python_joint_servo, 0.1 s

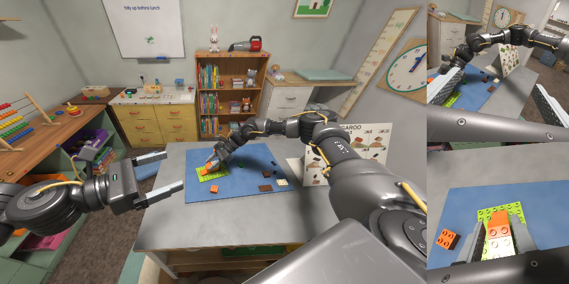R joints 83 45 -106 83 -33 32 -128, 585 -206 854, 4 74 -67, 100 -6 -1, 39. L joints 62 35 -51 142 -39 -16 -82, 379 -21 1133, 14 -98 -13, -99 -15 7, 110. Torso joints 696. Base. Camera 129 -33 1408, 71 -30 -64, -39 -92 0
right.servo_j([1.450, 0.778, -1.855, 1.450, -0.571, 0.550, -2.232])
right.gripper.move(0.039)
left.servo_j([1.077, 0.620, -0.893, 2.484, -0.679, -0.284, -1.427])
left.gripper.move(0.110)
torso.move(0.696)
base.move(0.000, 0.000, 0.000)

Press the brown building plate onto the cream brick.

right.servo_j([1.470, 0.791, -1.850, 1.472, -0.586, 0.550, -2.220])
right.gripper.move(0.045)
left.servo_j([1.077, 0.620, -0.893, 2.485, -0.679, -0.285, -1.427])
